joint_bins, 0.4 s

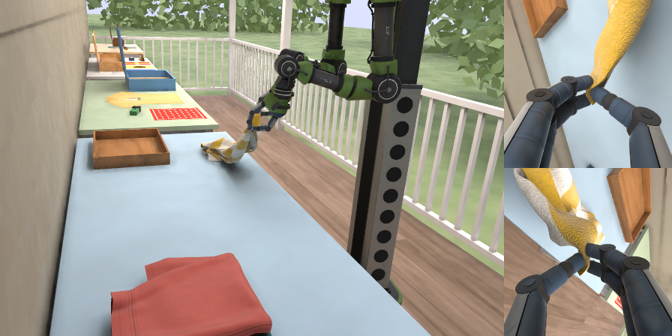R joints -45 -10 117 -5 -105 62, 402 -36 219, 67 -23 -71, 67 -22 71, 0, tips 0 -11 144, 12 3 146, -12 3 146. L joints 1 -15 121 1 -102 -16, 465 197 219, 68 -19 -71, -68 19 -71, 0, tips 0 10 144, 12 -3 146, -12 -1 145. Torso joints 797. Base. Camera 651 1675 598, -12 -93 -34, -99 12 4

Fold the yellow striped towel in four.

129 128 128 128 128 127 0 128 128 128 128 128 128 128 128 128 128 129 127 128 128 128 0 128 128 128 128 128 128 128 128 128 128 52 177 149
